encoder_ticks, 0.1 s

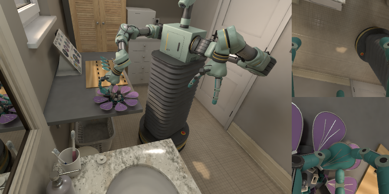R joints 97 -2 -117 64 -127 94 -35, 640 -38 82, 34 -34 -88, -30 -92 24, 42, tips 0 -28 146, 26 15 147, -26 14 146. L joints 115 79 -88 104 -141 151 -100, 373 477 275, 0 0 -100, 40 -91 0, 142, tips 0 82 147, 71 -41 147, -71 -41 147. Torso joints 348. Base. Camera 1003 750 645, -55 -60 -58, -78 62 9
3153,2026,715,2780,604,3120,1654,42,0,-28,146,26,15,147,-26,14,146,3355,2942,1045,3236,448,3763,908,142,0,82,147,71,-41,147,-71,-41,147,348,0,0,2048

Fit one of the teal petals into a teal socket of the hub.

3148,2025,714,2779,602,3117,1657,28,0,-19,143,11,6,141,-12,7,141,3355,2942,1045,3236,448,3763,907,142,0,82,147,71,-41,147,-71,-41,147,348,0,0,2048
